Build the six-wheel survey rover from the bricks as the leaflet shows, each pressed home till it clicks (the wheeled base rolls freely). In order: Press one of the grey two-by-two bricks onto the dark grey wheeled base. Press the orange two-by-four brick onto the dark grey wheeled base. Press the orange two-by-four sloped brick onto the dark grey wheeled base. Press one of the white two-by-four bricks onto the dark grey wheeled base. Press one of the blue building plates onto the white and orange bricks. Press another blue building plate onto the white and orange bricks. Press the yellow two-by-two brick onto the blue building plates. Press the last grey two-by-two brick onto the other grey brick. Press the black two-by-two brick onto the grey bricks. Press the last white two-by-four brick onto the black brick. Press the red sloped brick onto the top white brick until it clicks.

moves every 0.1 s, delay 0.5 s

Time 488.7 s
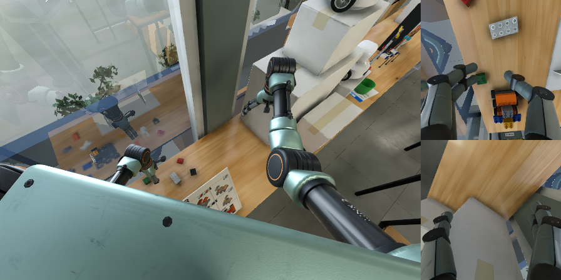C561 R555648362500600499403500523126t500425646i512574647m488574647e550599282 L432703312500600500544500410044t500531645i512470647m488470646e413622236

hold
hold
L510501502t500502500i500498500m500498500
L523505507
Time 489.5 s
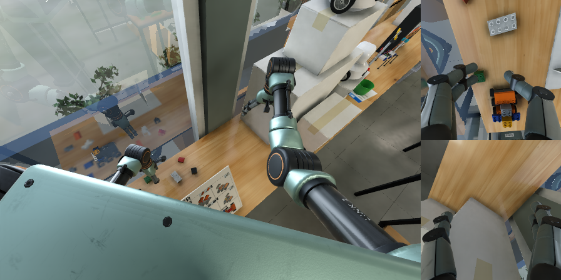C561 R556648363500600500403500523126t500425646i512574647m488574647e551599284 L433703313500600501544500410044t500531645i512470647m488470646e415622239

L560514516500510500500
L556515515500509500500
R500499499 L540515510501507500500
L522513506501505500500
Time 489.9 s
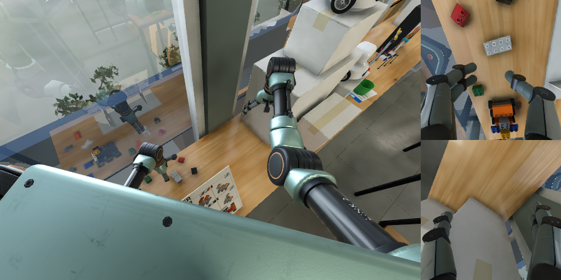C561 R556648363500600500403500523126t500425646i512574647m488574647e552599284 L447707318500600500541500409047t500533645i512468647m488469646e430627242

L507508501
hold
hold
hold
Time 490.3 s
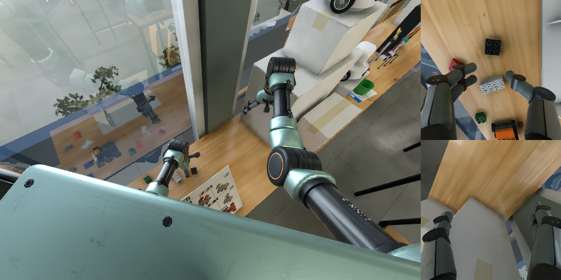C561 R555648363500600500403500523126t500425646i512574647m488574647e551599284 L471713325500600500529500404047t500533645i512468647m488468646e452628252

hold
hold
hold
L499500500
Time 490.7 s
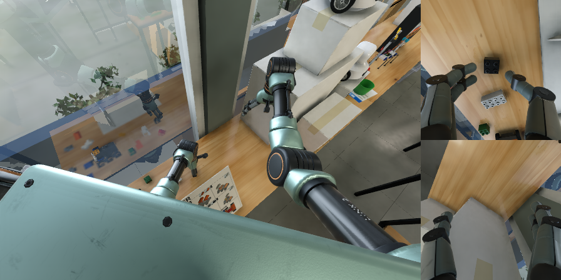C561 R556648363500600500403500523126t500425646i512574647m488574647e551599284 L477717326500600500525500403047t500533645i512468647m488468646e457627256

hold
hold
hold
L501504498
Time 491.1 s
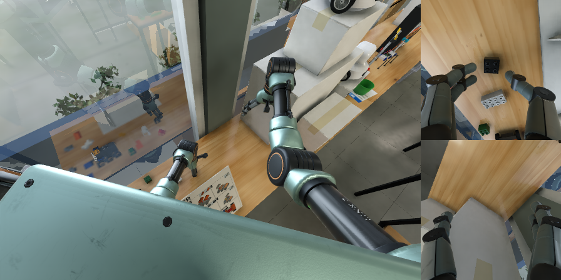C561 R555648363500600500403500523126t500425646i512574647m488574647e551599284 L477717327500600500525500403047t500533645i512468647m488468646e457627256

L502510497
L502515497
L501517499t500496500i500504500m500504500
L500515499t500495500i500505500m500505500
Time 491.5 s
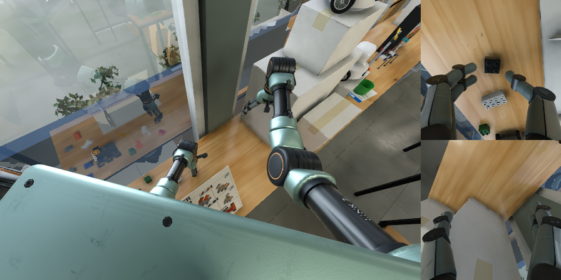C561 R556648363500600500403500523126t500425646i512574647m488574647e551599284 L477717327500600500525500403047t500533645i512468647m488468646e457627256

L500510499t500495500i500505500
L500505498t500495500i500505500m500505500
Lt500495500i500505500m500505500
Lt500495500i500505500m500505500
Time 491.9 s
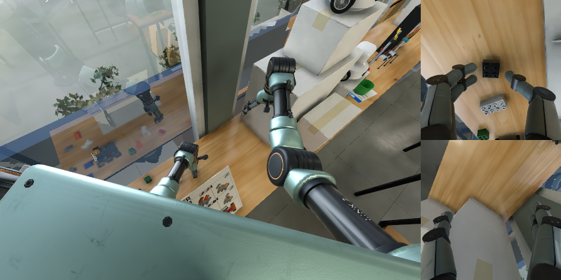C561 R556648363500600500403500523126t500425646i512574647m488574647e551599284 L478721326500600500525500403047t500533645i512468647m488468646e457627258

Lt500495500i500505500m500505500
Lt500495500i500505500m500505500
Lt500495499i500504499m500503499
Lt500485494i500512496m500511496
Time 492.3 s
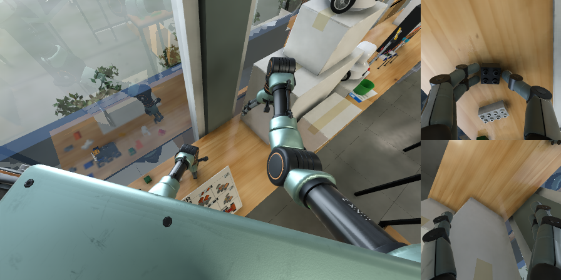C561 R556648363500600500403500523126t500425646i512574647m488574647e551599284 L478726326500600500525500403035t500527645i512474647m488474646e457627260

Lt500475489i500519493m500519493
L499497499t500472486i500522491m500521492
L499488499t500472487i500523491m500522492
L496477498500499500500
L481471488500498500500
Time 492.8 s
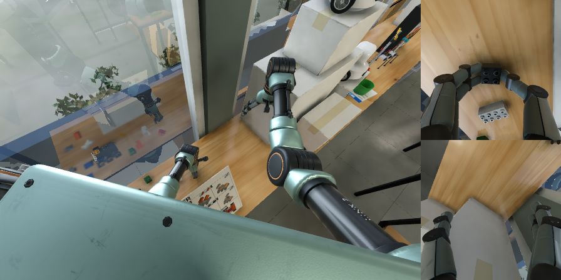C561 R556648363500600500403500523126t500425646i512574647m488574647e551599284 L478726326500600500525500403028t500523646i512478647m488478647e457627261

L461472477500496500500
L446477468500494500500
L443483466500492500500
L441487466500492500500
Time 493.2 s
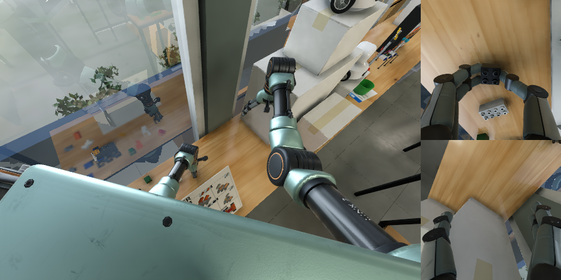C561 R556648363500600500403500523126t500425646i512574647m488574647e551599284 L477723326500600500525500403025t500521645i512479647m488478646e457627259

L441488467500491500500
L442488467500491501500
L442488466500491501500
L443488466500492500500
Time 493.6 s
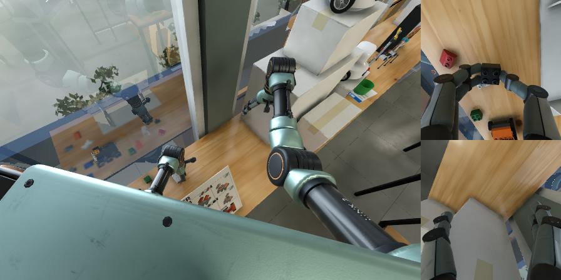C561 R555648363500600500403500523126t500425646i512574647m488574647e551599284 L461713317500600501531501405025t500521645i512479647m488479646e446628245

L441487465500492500500
L442488466501491500500
L445490468501491501500
L461497477500494500500
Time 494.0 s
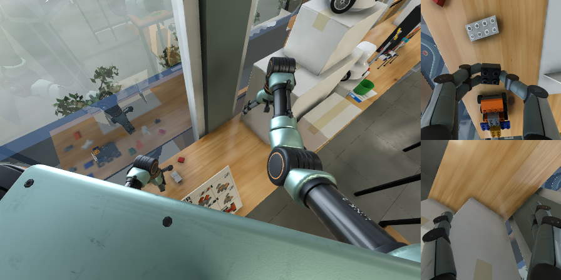C561 R556648363500600500403500523126t500425646i512574647m488574647e552599284 L438708303499600501543501410025t500521645i512479647m488479646e423623231

L478503487500496500500
L492504494
hold
hold
